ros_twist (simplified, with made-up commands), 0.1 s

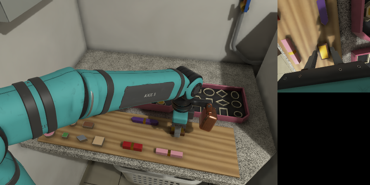R 430 -348 29, 0 0 -100, 99 -10 0, 44. Camera -86 -274 678, 73 10 -68, 11 -99 -2

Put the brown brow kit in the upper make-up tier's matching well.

twist: {linear: {x: 0.001, y: -0.001, z: -0.004}, angular: {x: 0.00, y: 0.00, z: 0.00}}
gripper: {position: 0.023}
